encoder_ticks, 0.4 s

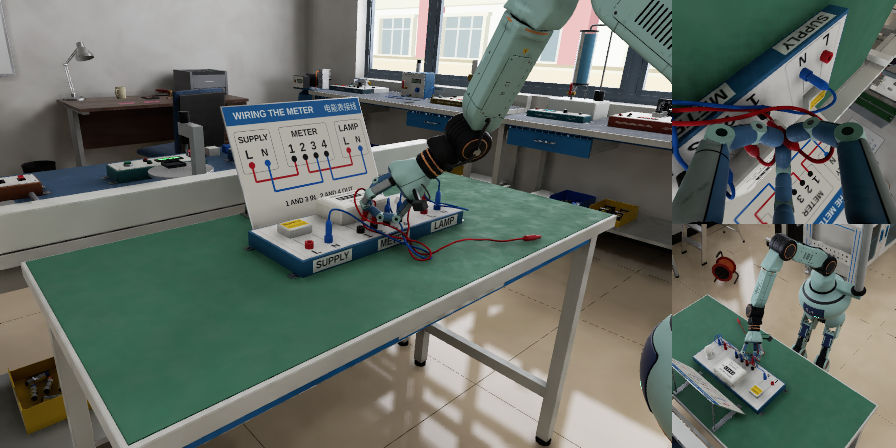R joints 16 39 106 109 36 -142, 613 -46 92, 67 36 -65, 59 28 76, 8, tips 0 -9 130, 12 5 133, -13 6 133. Torso joints 272. Base. Camera 27 742 423, 61 -71 -35, -76 -65 2
2230,2494,3251,3290,2459,433,8,0,-9,130,12,5,133,-13,6,133,272,0,0,2048

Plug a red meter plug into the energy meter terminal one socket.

2244,2521,3211,3222,2478,528,0,0,-9,129,3,2,128,-4,2,127,272,0,0,2048
